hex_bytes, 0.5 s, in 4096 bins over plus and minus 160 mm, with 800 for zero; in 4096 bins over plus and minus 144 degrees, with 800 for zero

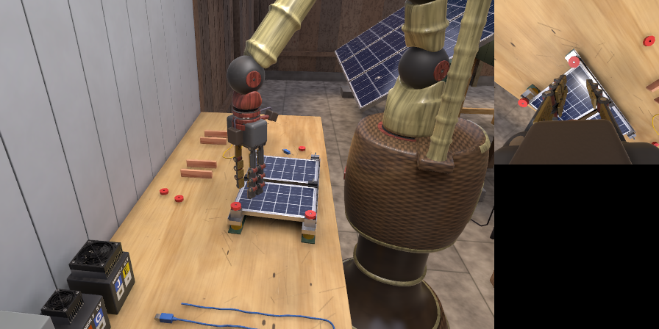R -2 471 768, 1 100 0, -68 1 74, 43. Base. Camera 584, 0 47 88, 100 1 0

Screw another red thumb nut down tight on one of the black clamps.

A0DDD39068007FF5C9AC7800800800
